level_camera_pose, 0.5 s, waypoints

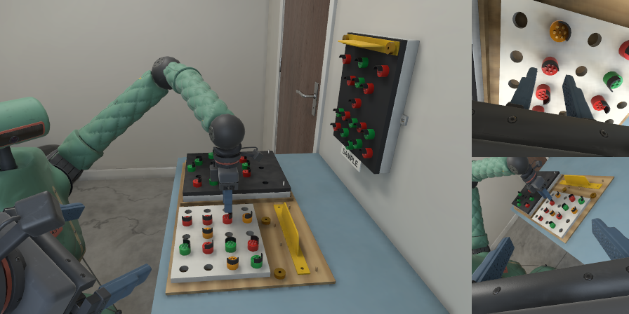R -155 251 305, 34 40 85, 78 37 -49, 110. L -20 478 747, 0 100 0, 10 0 -99, 37. Base. Camera 561, 0 41 91, 100 -1 0
R461563326534540585578537451110 L495620437500600500510500401037 B500500500

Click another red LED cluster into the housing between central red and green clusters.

L495630437500600500510500401037
